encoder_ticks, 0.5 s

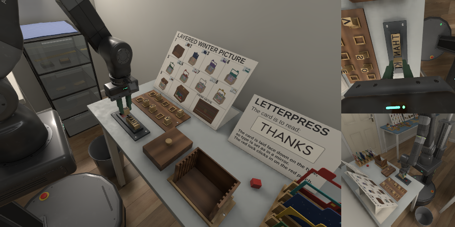R joints -11 35 118 0 26 94, 391 -1 851, 0 0 -100, -99 -13 0, 23. Torso joints 459. Base. Camera 225 -503 1286, 46 59 -66, 82 -57 6
1921,2451,3393,2044,2347,3120,23,459,0,0,2048

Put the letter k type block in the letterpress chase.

1921,2472,3393,2044,2327,3119,1,459,0,0,2048
